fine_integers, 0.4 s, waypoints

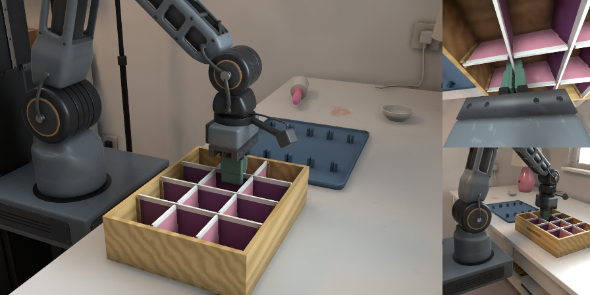R 420 16 71, -1 0 -100, 0 -100 0, 2. Base. Camera 716 -677 440, -39 84 -39, 91 42 0
41954,1571,7120,-31414,58,97,210,0,0,0

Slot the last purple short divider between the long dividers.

41959,1569,7134,-31414,59,71,2011,4,0,6
